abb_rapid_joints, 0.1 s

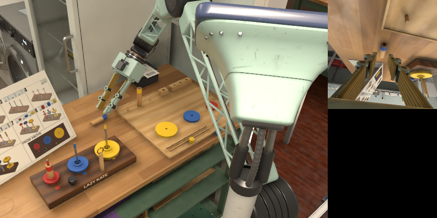R joints 16 49 89 45 70 42, 839 2 66, -7 71 -71, -99 -10 0, 37. Torso joints 22. Base. Camera -236 603 1012, 59 -52 -62, -64 -77 4
MoveAbsJ [15.8,48.8,89.1,44.6,69.7,41.6], vmax, fine, tool0;
g_MoveTo 36.5;
Set_torso [21.6];
Set_base [0.0,0.0,0.0];

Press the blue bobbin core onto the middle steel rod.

MoveAbsJ [14.6,49.3,91.2,46.6,66.8,40.7], vmax, fine, tool0;
